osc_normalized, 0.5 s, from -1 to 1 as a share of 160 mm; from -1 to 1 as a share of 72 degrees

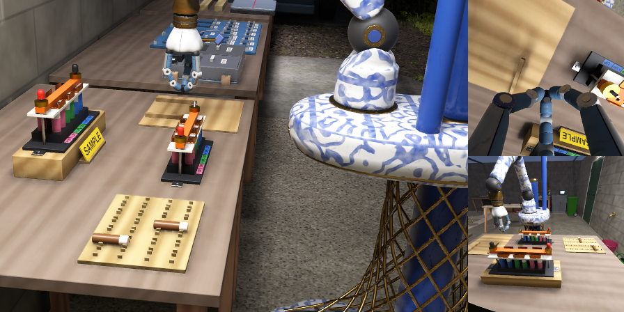R 500 -76 120, 1 -1 -100, 9 100 -1, 8, tips 0 -11 146, 11 6 146, -11 6 146. Base. Camera 265 1389 557, 6 -92 -39, -99 -9 5

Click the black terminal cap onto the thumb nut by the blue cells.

[-0.244, 0.533, 0.096, 0.001, -0.003, -0.060, 1.00, 0.000, 0.000, 0.000, 0.000, 0.000, 0.000, 0.000, 0.000, 0.000, 0.000, 0.000, 0.000]
